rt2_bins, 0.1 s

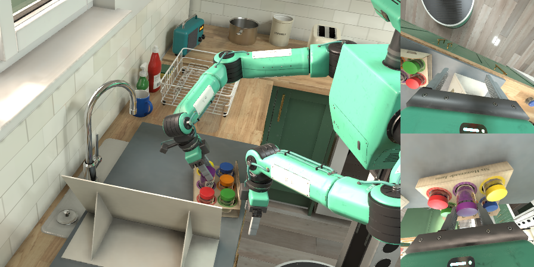R 560 -75 117, -54 12 -83, -20 -98 0, 47. L 507 200 164, 1 0 -100, 20 98 0, 90. Base. Camera 935 1098 1071, -23 -81 -55, -97 21 9

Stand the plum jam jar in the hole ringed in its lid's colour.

0 128 128 121 128 128 128 172 128 128 128 128 128 128 46 128 128 128
